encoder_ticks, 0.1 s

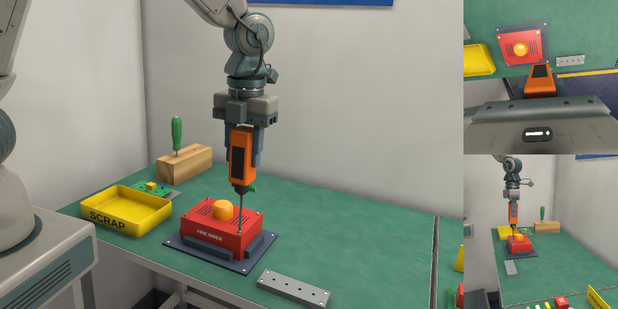R joints 55 17 7 113 -3 50 -39, 348 -332 234, 0 0 -100, -13 -99 0, 42. Torso joints 548. Base. Camera -272 -551 486, 87 34 -35, 38 -93 4
2677,2242,2131,3332,2015,2618,1603,42,548,0,0,2048

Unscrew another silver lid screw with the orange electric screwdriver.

2677,2250,2131,3338,2015,2605,1603,32,548,0,0,2048
